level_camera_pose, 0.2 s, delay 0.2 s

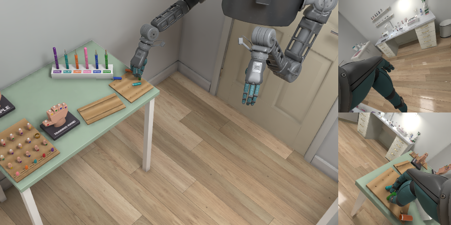R -43 1490 1522, 0 100 0, -50 0 -87, 6, tips 15 36 124, 24 57 125, 7 57 125, -10 40 65. L 392 1165 1124, 0 100 0, 19 0 98, 96, tips 15 12 123, 21 -106 124, 4 -106 125, -13 -107 122. Base. Camera 2301, 5 76 65, 100 -7 0
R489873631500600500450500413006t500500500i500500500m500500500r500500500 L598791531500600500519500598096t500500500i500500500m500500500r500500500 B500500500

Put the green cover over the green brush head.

R489868631500600500450500413000t501513496i499494498m499493497r500500496
